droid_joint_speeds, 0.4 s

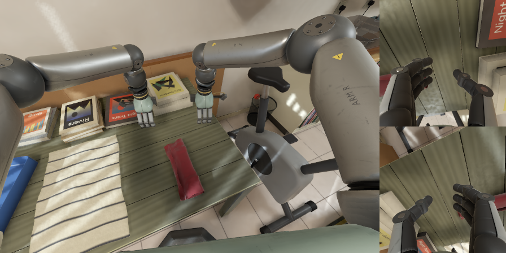R joints 107 12 -126 72 -64 24 -29, 645 -132 127, 0 -1 -100, -100 0 0, 41, tips 0 -30 145, 23 29 147, 0 29 147, -23 29 147. L joints 99 16 -112 67 -74 15 -39, 653 123 123, 1 0 -100, 100 0 1, 42, tips 0 31 145, 23 -29 147, 0 -29 147, -23 -28 147. Torso joints 681. Base. Camera 149 -26 663, 63 -6 -77, -10 -99 -1

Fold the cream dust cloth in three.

[0.05, 0.15, 0.04, 0.21, 0.02, -0.09, 0.05, 0.67, 0.000, 0.000, 0.000, 0.000, 0.000, 0.000, 0.000, 0.000, 0.000, 0.000, 0.000, 0.000, 0.04, 0.02, 0.05, 0.11, -0.03, -0.08, 0.13, 0.67, 0.000, 0.000, 0.000, 0.000, 0.000, 0.000, 0.000, 0.000, 0.000, 0.000, 0.000, 0.000, 0.000, -0.096, 0.256, 0.221]
